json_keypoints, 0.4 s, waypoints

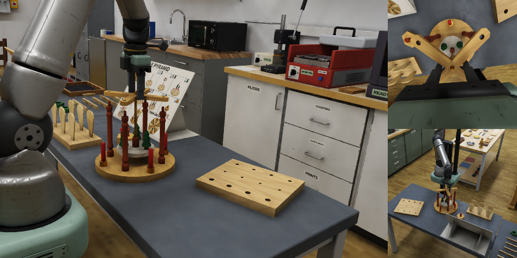R 433 290 241, 0 0 -100, -7 -100 0, 52. Base. Camera -87 -685 494, 58 75 -31, 80 -60 5
{"arm": {"points": [433.0, 290.2, 361.1, 435.3, 326.5, 241.1, 430.3, 254.2, 241.0]}, "base": [0.0, 0.0, 0.000]}

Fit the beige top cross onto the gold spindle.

{"arm": {"points": [433.0, 290.3, 338.4, 434.7, 321.9, 218.4, 431.0, 259.4, 218.3]}}
